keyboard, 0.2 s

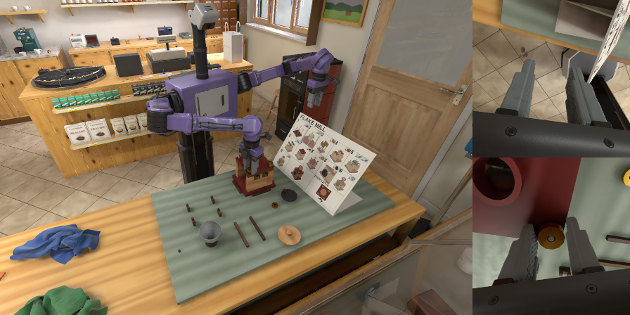R 58 656 813, 0 100 -1, 71 0 -71, 34. L 379 493 1115, 0 100 0, -86 0 -50, 36. Base. Camera 816, 0 59 81, 100 1 0

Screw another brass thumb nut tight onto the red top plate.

R> a1 q18
